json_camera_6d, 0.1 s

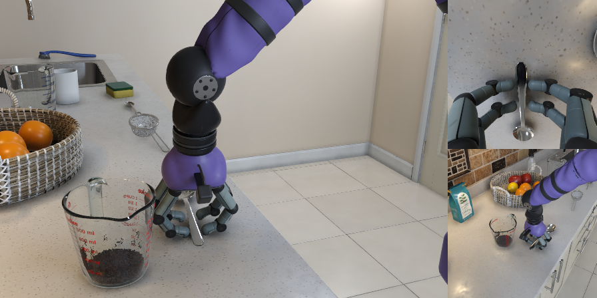R -48 122 747, -5 85 52, -97 8 -23, 18, tips 18 -18 131, 18 16 130, -18 16 131, -18 -16 131. Camera 374, 0 -94 -34
{"arm": {"position": [-0.048, 0.122, 0.747], "rotation": [0.238, 0.518, -0.822, -0.970, 0.082, -0.229], "gripper": 0.018, "thumb": [0.018, -0.018, 0.131], "index": [0.018, 0.016, 0.130], "middle": [-0.018, 0.016, 0.131], "ring": [-0.018, -0.016, 0.131]}}

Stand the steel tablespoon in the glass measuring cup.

{"arm": {"position": [-0.048, 0.122, 0.747], "rotation": [0.238, 0.518, -0.822, -0.970, 0.082, -0.229], "gripper": 0.011, "thumb": [0.018, -0.015, 0.131], "index": [0.018, 0.011, 0.130], "middle": [-0.018, 0.011, 0.131], "ring": [-0.018, -0.011, 0.131]}}
